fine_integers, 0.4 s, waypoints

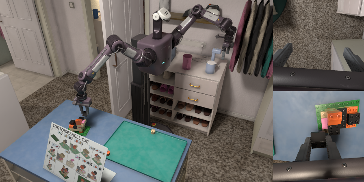R -137 -662 1011, 0 0 -100, -94 -35 0, 30. L 491 322 1198, 0 0 -100, 0 100 0, 110. Base. Camera 883 -1458 2036, -48 67 -57, 82 57 -3
-13668,-66215,101057,-25807,17913,-51,3031,49093,32225,119805,-16,-31415,47,11000,0,0,0

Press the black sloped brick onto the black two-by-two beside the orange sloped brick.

-17299,-67996,100257,-26125,17515,13,19,49120,32225,119783,1,-31406,10,11000,-5,2,-1
